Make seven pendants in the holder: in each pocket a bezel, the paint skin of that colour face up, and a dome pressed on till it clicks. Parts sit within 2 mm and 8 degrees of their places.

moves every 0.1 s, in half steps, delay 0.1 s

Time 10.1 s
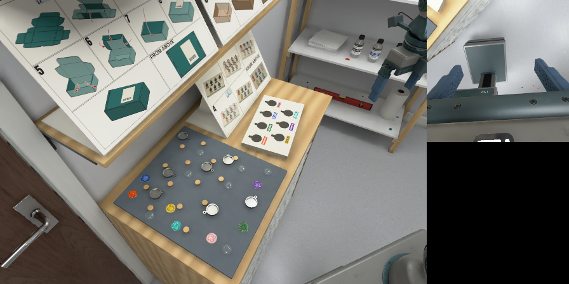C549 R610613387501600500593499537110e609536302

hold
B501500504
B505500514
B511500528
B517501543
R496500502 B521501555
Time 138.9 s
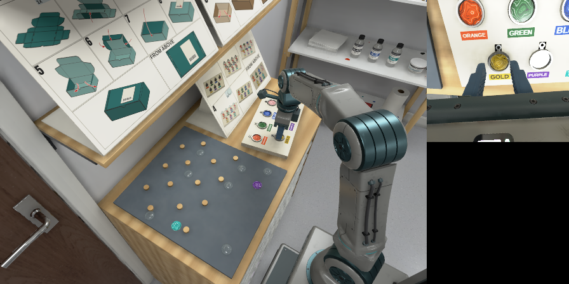C549 R550676409499600501537499593037e565590326

R463498429
R458500416
R456500412
R456502410497500499500
R455504408
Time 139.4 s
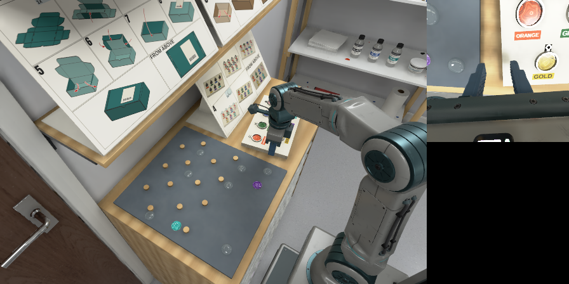C549 R541676391499600501537499593037e572587316

R456506410
R457508414
R461510423
R466512436
R475510452
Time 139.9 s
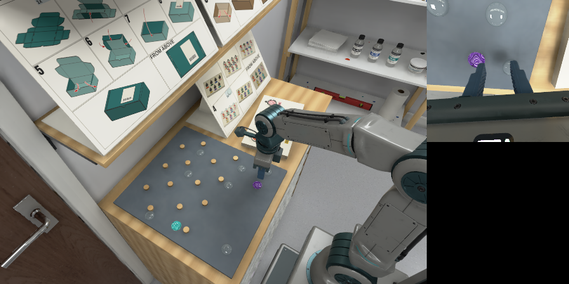C549 R529679368500600501537499593037e582586306

R483510466
R489506479
R493504490
hold
hold
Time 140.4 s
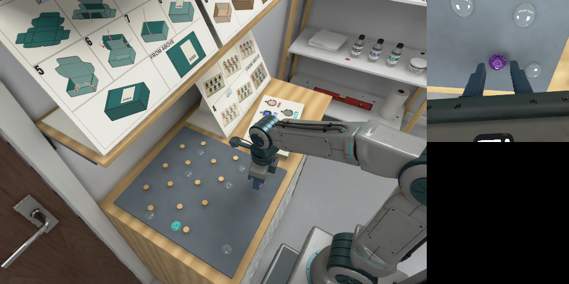C549 R527680363500600500537500593037e583586306

hold
R500512500
R500524500
R502524499497500499500
R502518499
R500510500
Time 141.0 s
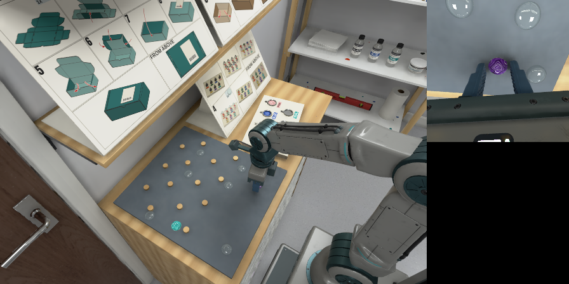C549 R527684363500600499537501593037e581586307

R500508500
hold
R500504500500500500494
hold
R499504498500498500494
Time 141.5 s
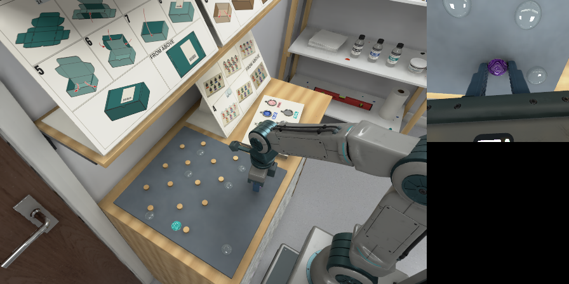C549 R527685363500600500537500593031e580586307

hold
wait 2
R498504501498500501494
hold
hold
R500486500
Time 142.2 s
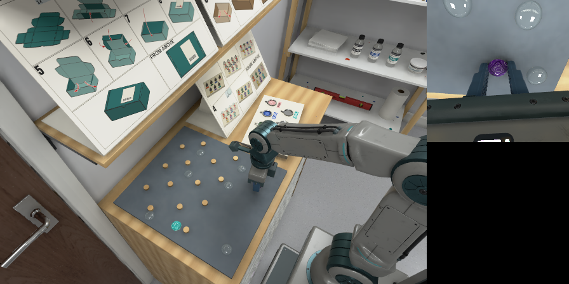C549 R527685363500600500537500593029e580586307

R502470504
R509466520
R521476543
R531482569
R541484587
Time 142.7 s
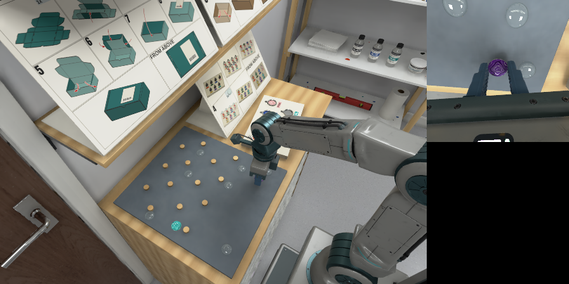C549 R529680367500600499536501593029e581586307

R548488597
R549492601502500499500
R552494602
R550494603
R550496603
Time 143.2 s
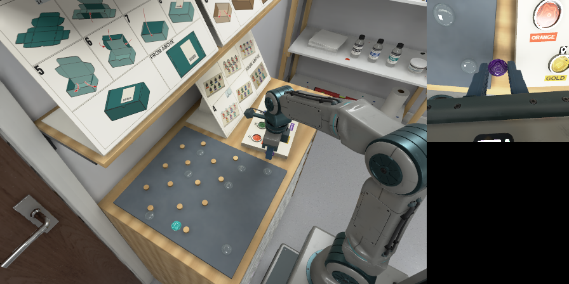C549 R542676393500600499536501593029e570588318

R549498601
R548500597
R545502592
R541502581
R534502566e479524552
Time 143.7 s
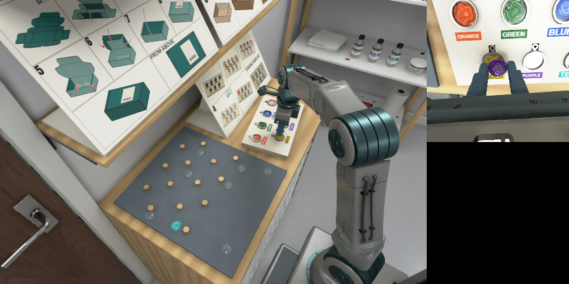C549 R553676416500600499536501593029e562593333

R522502547
R512502529
R509500516
R505500507
R501500502
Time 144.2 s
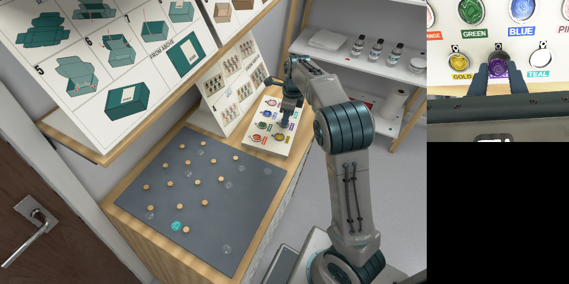C549 R559676427500600499537501593029e559597342

hold
hold
R500510500
R500522500
R500522500
R500512500503500501500
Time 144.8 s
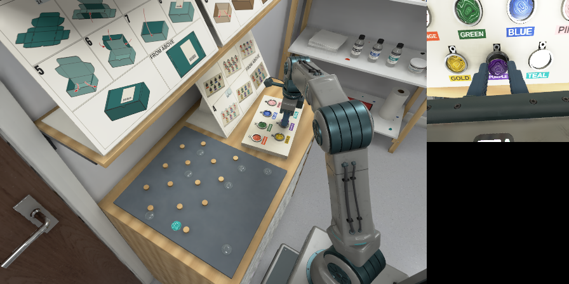C549 R559679427500600499536500593029e558598343

R500504500
hold
hold
R500500500500500500510
R500500500500500500508
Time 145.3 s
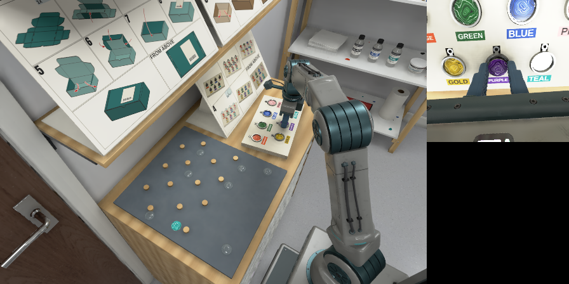C549 R559680427500600501536499593029e559597343

hold
hold
R500492500
R500478500
R491474489
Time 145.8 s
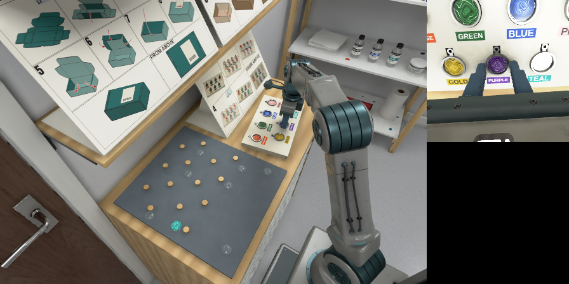C549 R559680427500600501536500593037e559597343

R472482470
R451492451
R435494434
R425494421
R420494414
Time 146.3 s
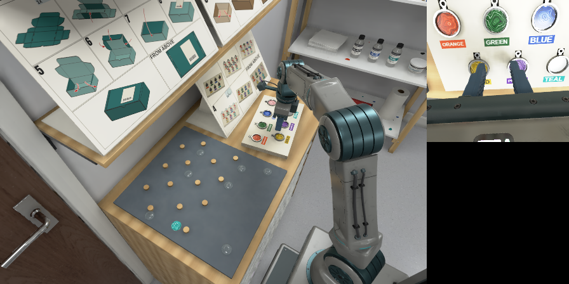C549 R548676416500600501537499593037e560592331

R419494415497500499500
R418496413
R418498413
R420498412
R419498415
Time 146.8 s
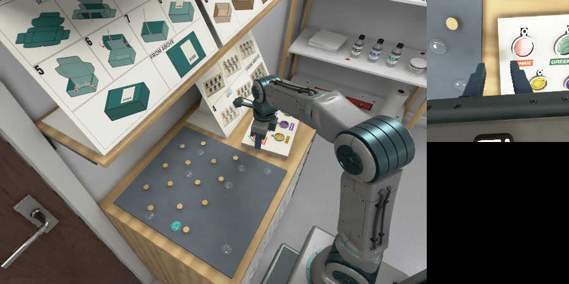C549 R529675397500600500537500593037e563589321

R419500415
R419502415
R419504415
R419504415
R419506415
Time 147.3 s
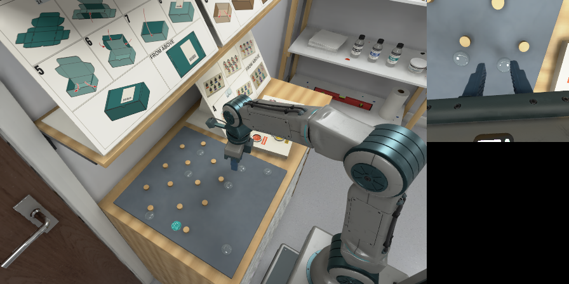C549 R508675375500600500537499593037e564588314

R419506415
R419508415
R419510415
R419510417
R422510418
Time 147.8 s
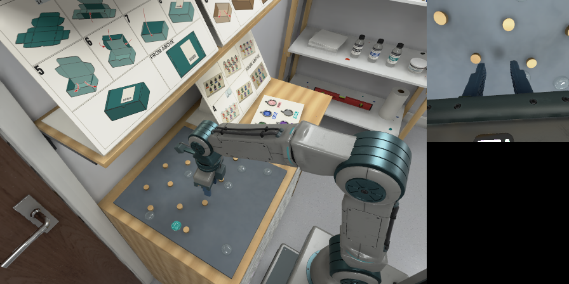C549 R487677354500600500537499593037e558589311

R423510420e453514481
R430512427
R441510438
R456508453
R469506468
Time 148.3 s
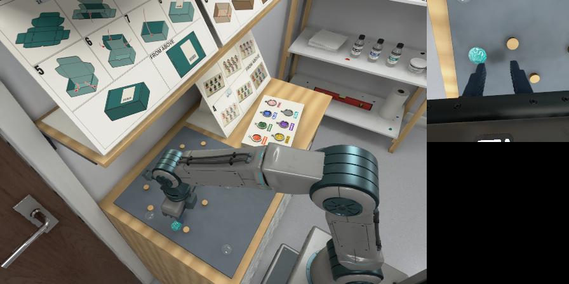C549 R468679335500600500537499593037e546592307

R481504480
R490502491
R497500497
hold
hold
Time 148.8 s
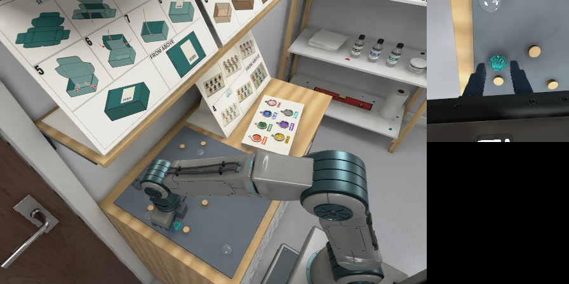C549 R463680330500600500536500593037e543594306

R501512502
R503522501498502501500
R502524499
R500516500
R500512500
R500508500
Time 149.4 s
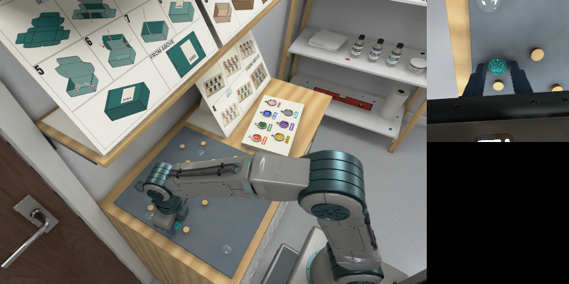C549 R463684330499600499537501593037e542594307

hold
R500504500499500498494
hold
R501504497500500500494
hold
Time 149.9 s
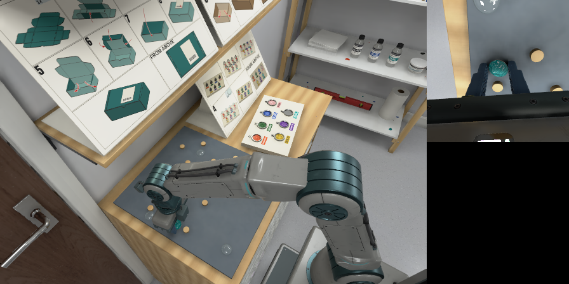C549 R464685330500600500537500593031e541594307

R499504498500500500494
hold
hold
R499486498
R503470501
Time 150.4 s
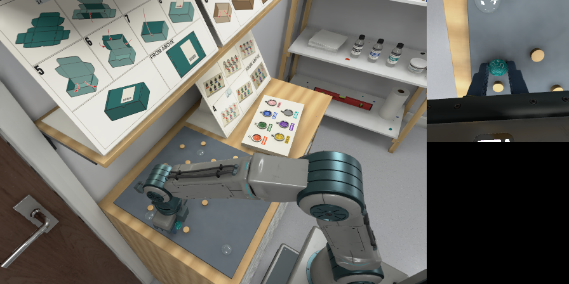C549 R464685330500600500537500593029e542594306

R517470519
R534482540
R552490561
R563488573
R571488581
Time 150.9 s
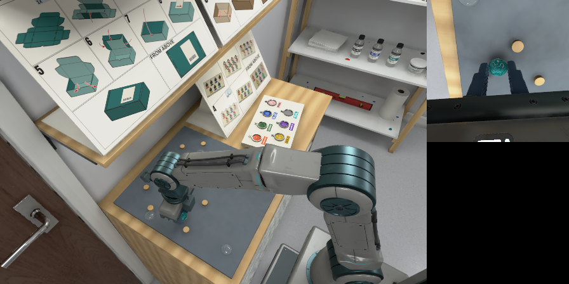C549 R470680336500600500537500593029e547592308

R574488582
R574490584
R574490584
R574492584
R574492584
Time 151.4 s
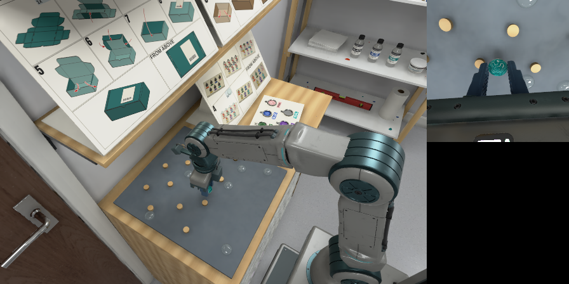C549 R489677357500600500537500593029e557589312

R573494584
R573494584
R574494584
R575494586
R573496586
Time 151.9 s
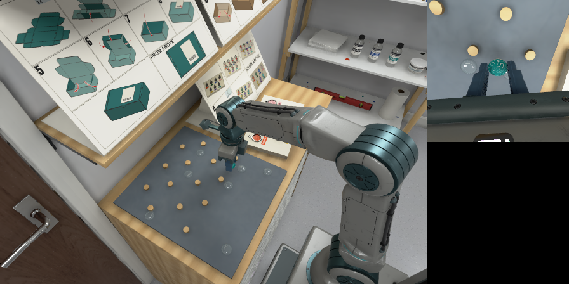C549 R508675378500600499537501593029e562589316

R573498586
R573498584
R574498584
R574500584e483512537
R575502586
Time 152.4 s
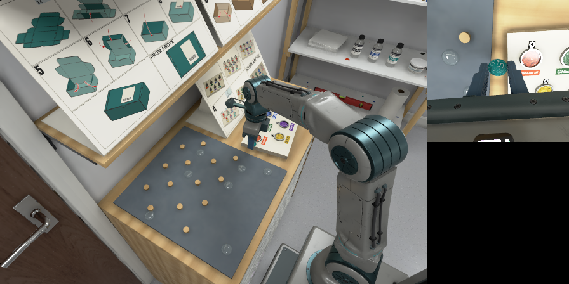C549 R527675400500600499537501593029e560590324

R573502584
R574502584
R574502584
R574504584
R572506583503500501500
